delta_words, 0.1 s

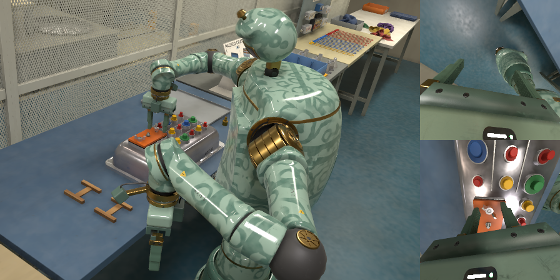R -87 709 1331, 1 100 0, 97 -1 -26, 46. L -19 628 659, 0 100 0, -1 0 100, 110. Base. Camera 839, 7 48 87, 99 -15 0

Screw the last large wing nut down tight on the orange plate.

R right 16 up 10 away 12 ccw 3 L right 0 B500500500
